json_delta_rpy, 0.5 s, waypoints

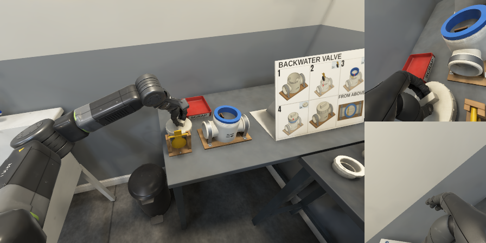R 439 -469 381, 98 0 -21, -1 -100 -1, 96, tips 15 -12 123, 21 106 124, 4 106 125, -13 107 122, -28 104 102. L 571 194 65, -1 1 -100, -97 25 1, 10, tips 16 -35 124, 24 -61 125, 6 -60 125, -10 -42 56, -22 -42 51. Base. Head 18 33. Camera 163 27 466, 69 26 -67, 30 -95 -5

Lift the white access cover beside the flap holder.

{"right": {"position": {"x": -0.2, "y": 0.2, "z": 0.1}, "rotation": {"roll": 0.0, "pitch": -0.1, "yaw": 0.0}}, "left": {"position": {"x": -0.7, "y": -0.7, "z": -25.1}, "rotation": {"roll": 0.0, "pitch": -0.3, "yaw": 1.1}, "grip": 0.00, "thumb": {"thumb_x": 1.0, "thumb_y": -17.0, "thumb_z": -6.0}, "index": {"index_x": -2.0, "index_y": 8.0, "index_z": -3.0}, "middle": {"middle_x": 0.0, "middle_y": 9.0, "middle_z": -4.0}, "ring": {"ring_x": -0.2, "ring_y": -0.2, "ring_z": -0.1}, "little": {"little_x": 0.4, "little_y": 0.0, "little_z": -0.1}}}
